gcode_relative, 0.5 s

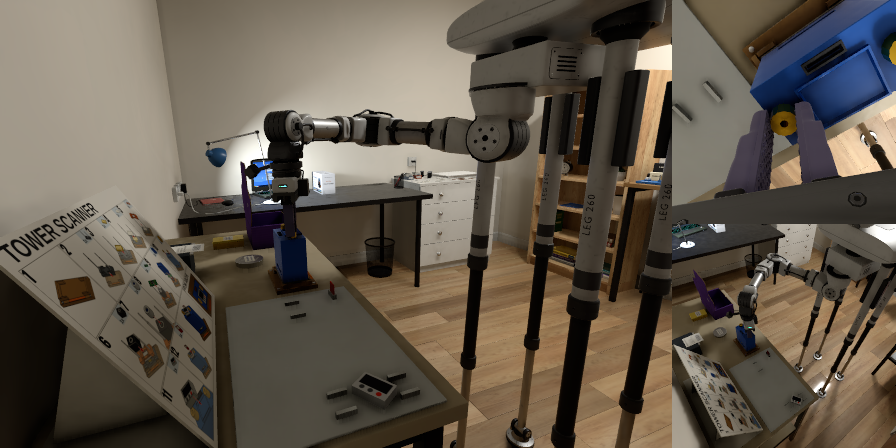R 692 -130 961, -1 0 -100, -39 -92 0, 18. Base. Camera 862 607 1160, -34 -91 -24, -93 36 -3

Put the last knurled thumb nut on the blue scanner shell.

G91 G1 X-0.6 Y-0.6 Z-0.1 A0.0 B0.1 C-56.4 S0.3
